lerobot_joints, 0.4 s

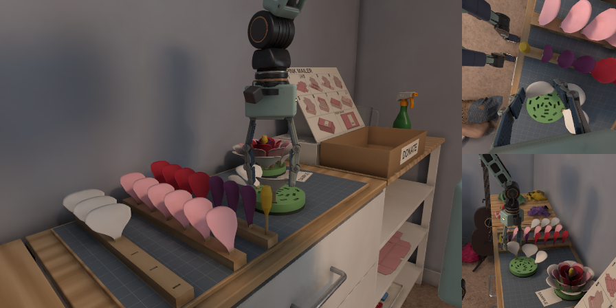R joints 28 33 14 117 -12 33 -124, 436 -106 911, -2 3 -100, 87 49 -1, 71. Torso joints 415. Base. Camera 75 369 1108, 69 -68 -25, -71 -70 -3
{"j1.pos": 27.5, "j2.pos": 33.2, "j3.pos": 14.4, "j4.pos": 117.3, "j5.pos": -12.3, "j6.pos": 32.7, "j7.pos": -124.3, "grip.pos": 51, "t1.pos": 415.3, "forward.pos": 0.0, "left.pos": 0.0, "turn_left.pos": 0.0}

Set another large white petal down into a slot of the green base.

{"j1.pos": 27.0, "j2.pos": 34.5, "j3.pos": 13.9, "j4.pos": 117.3, "j5.pos": -12.8, "j6.pos": 31.3, "j7.pos": -123.7, "grip.pos": 51, "t1.pos": 415.3, "forward.pos": -0.1, "left.pos": 0.0, "turn_left.pos": 0.0}
